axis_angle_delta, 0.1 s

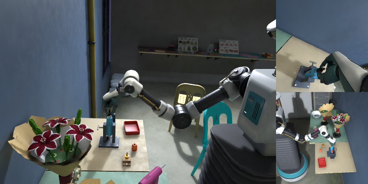R 629 -295 198, -1 0 -100, 95 -32 -1, 5, tips 16 33 124, 16 62 125, 7 44 70, -9 40 62, -21 39 56. Base. Camera 602 582 697, -12 -91 -39, -99 10 7

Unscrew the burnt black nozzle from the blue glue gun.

position: 0.1 0.0 0.0; rotation: 0.01 -0.01 1.00 32.0; gripper: 0.0; thumb: 0.1 1.5 -0.5; index: 0.2 -1.6 -0.6; middle: 0.0 0.0 -0.3; ring: 0.0 0.0 -0.3; little: 0.0 0.0 -0.2
base: 0.0 0.0 0.0
